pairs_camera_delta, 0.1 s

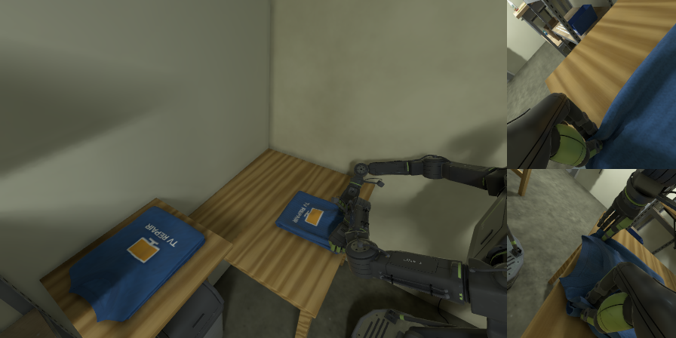R 473 220 1217, -4 84 55, -56 44 -70, 1, tips 14 36 126, 20 52 126, 4 53 126, -13 48 122, -28 49 109. L 353 340 1062, 8 76 65, 75 -47 46, 0, tips 15 -36 124, 20 -52 126, 4 -51 125, -12 -47 122, -27 -49 110. Base. Camera 1745, -2 -80 -60

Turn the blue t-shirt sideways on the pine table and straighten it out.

R: position x=-2 y=-9 z=-5 rotation rx=+0.0 ry=+0.1 rz=-0.1 grip=-1 thumb thumb_x=+4 thumb_y=+35 thumb_z=-17 index index_x=-1 index_y=-20 index_z=-9 middle middle_x=+1 middle_y=-10 middle_z=-5 ring ring_x=+0 ring_y=+0 ring_z=+0 little little_x=+0 little_y=+0 little_z=+0 | L: position x=-3 y=-9 z=-6 rotation rx=+0.0 ry=-0.1 rz=+0.0 grip=+1 thumb thumb_x=+3 thumb_y=-30 thumb_z=-14 index index_x=-1 index_y=+21 index_z=-9 middle middle_x=+1 middle_y=+8 middle_z=-4 ring ring_x=+0 ring_y=-1 ring_z=+0 little little_x=+0 little_y=+0 little_z=+0 | base forward=+0 left=+0 turn_left=+0.0
